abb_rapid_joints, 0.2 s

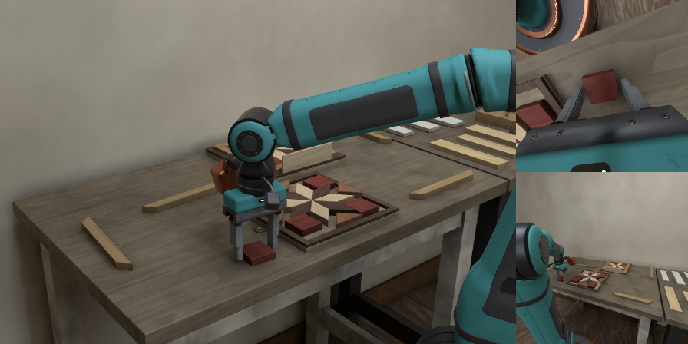R joints -44 -19 128 0 71 43, 337 268 21, 0 0 -100, -1 100 0, 68. Base. Camera -562 841 615, 78 -50 -38, -54 -84 0
MoveAbsJ [-44.1,-19.1,127.6,0.0,71.2,43.3], vmax, fine, tool0;
g_MoveTo 67.8;
Set_base [0.0,0.0,0.0];

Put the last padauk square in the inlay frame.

MoveAbsJ [-44.0,-19.1,127.6,0.0,71.3,43.3], vmax, fine, tool0;
g_MoveTo 27.8;
Set_base [0.1,-0.2,0.0];
